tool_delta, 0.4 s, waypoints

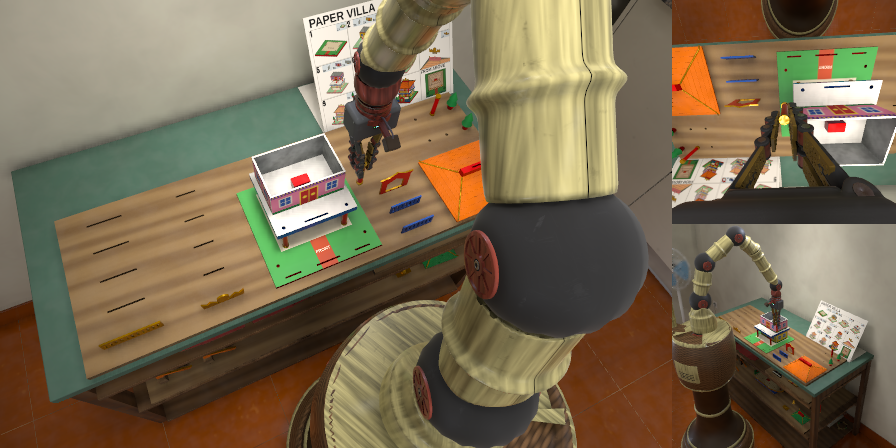R 101 774 560, 1 100 1, -91 1 -42, 14. Base. Camera 984, 5 88 47, 100 -6 0

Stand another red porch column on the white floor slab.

R570632463499501500499 B500500500
